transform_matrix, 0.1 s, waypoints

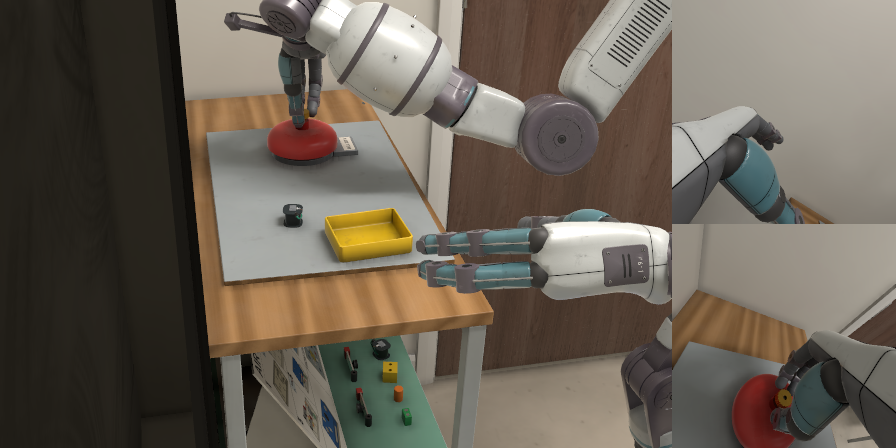R 614 -465 90, 0 2 -100, -50 -86 -2, 28, tips 21 33 153, 33 82 155, 9 82 155. L 628 241 241, 38 -86 -33, -92 -35 -16, 119, tips 21 13 152, 30 -130 154, 6 -130 154. Base. Camera 992 884 684, -27 -82 -51, -95 31 0
right matrix: 0.863 -0.504 0.004 0.614 -0.504 -0.863 0.016 -0.465 -0.004 -0.016 -1.000 0.090; gripper: 0.028; thumb: 0.021 0.033 0.153; index: 0.033 0.082 0.155; middle: 0.009 0.082 0.155
left matrix: -0.022 -0.925 0.380 0.628 -0.365 -0.347 -0.864 0.241 0.931 -0.158 -0.330 0.241; gripper: 0.119; thumb: 0.021 0.013 0.152; index: 0.030 -0.130 0.154; middle: 0.006 -0.130 0.154
base: 0.000 0.000 0.000

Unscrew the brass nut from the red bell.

right matrix: 0.867 -0.498 -0.001 0.613 -0.498 -0.867 0.012 -0.467 -0.007 -0.010 -1.000 0.089; thumb: 0.020 0.034 0.152; middle: 0.009 0.081 0.154
left matrix: -0.024 -0.924 0.381 0.627 -0.366 -0.346 -0.864 0.240 0.930 -0.160 -0.330 0.242
base: 0.000 0.000 -0.001
